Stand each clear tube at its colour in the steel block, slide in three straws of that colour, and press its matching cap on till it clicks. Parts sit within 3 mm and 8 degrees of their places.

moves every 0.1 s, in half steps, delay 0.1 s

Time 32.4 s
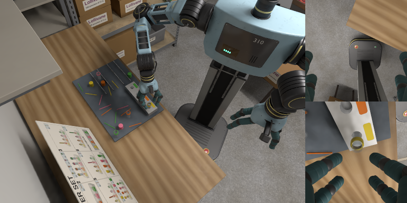C558 R505715379511594468595500532036t519474631i519526631m481526631r481474631e497665473 L583649314500600500412500548112t519566631i519434631m481434631r481566631e655620314

R400488459500552500500e478504460
R379498451500562500500e479516450
R381508451498560502500
R412514465498546502500
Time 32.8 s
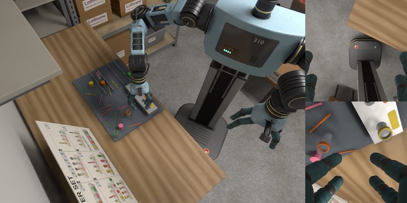C558 R488714373502594467600499504036t519474631i519526631m481527631r481473631e494667466 L583649314500600500412500548112t519566631i519434631m481434631r481566631e655620314

R448516479498528502500
R476514490
R494514498
R500510500498502502500
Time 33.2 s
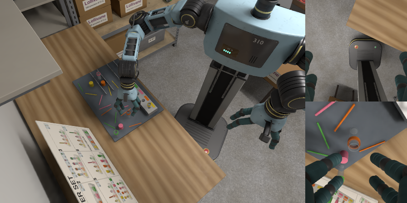C558 R479717369496594466599499487036t519474631i519526631m481527631r481473631e494669463 L583649314500600500412500548112t519566631i519434631m481434631r481566631e655620314

hold
hold
hold
hold
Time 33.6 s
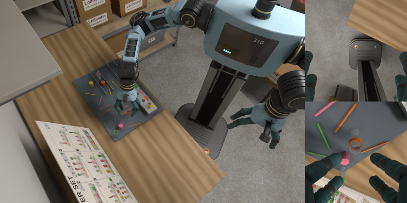C558 R479718369496594466599500487036t519474631i519526631m481527631r481473631e494670463 L583649314500600500412500548112t519566631i519434631m481434631r481566631e655620314

R502512502
R502528502502500502500
R500536502
R500534502
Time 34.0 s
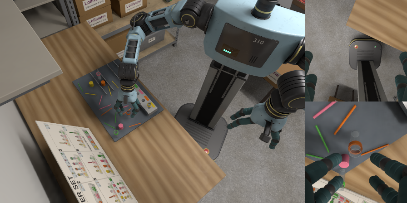C558 R479722369495594466599500487036t519474631i519526631m481527631r481473631e495671463 L583649314500600500412500548112t519566631i519434631m481434631r481566631e655620314

R502526502
R502518502
hold
hold
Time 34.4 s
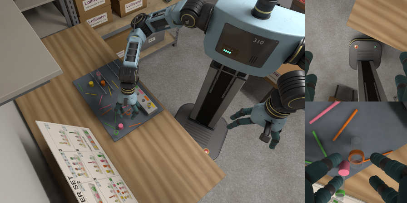C558 R478726369495594466599501487036t519474631i519526631m481527631r481473631e495672463 L583649314500600500412500548112t519566631i519434631m481434631r481566631e655620314

hold
hold
Rt500505500i500495500m500496500r500504500
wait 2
Rt500505500i500495500m500496500r500504500
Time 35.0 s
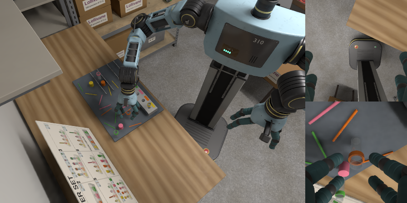C558 R478726369495594466599501487029t519478631i519523631m481524631r481476631e495672463 L583649314500600500412500548112t519566631i519434631m481434631r481566631e655620314

Rt500505500i500495500m500496500r500504500
hold
Rt500505500i500495500m500496500r500504500
Rt500505500i500495500m500496500r500504500
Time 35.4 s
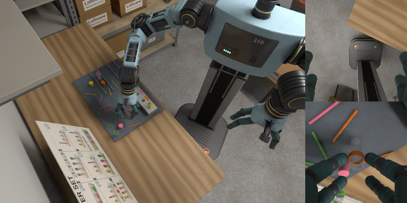C558 R478726369495594466599501487020t519482631i519518631m481520631r481480631e495672463 L583649314500600500412500548112t519566631i519434631m481434631r481566631e655620314

Rt500499500i500501500
Rt500499500m500496501r500504501
Rm500496501r500504501
hold
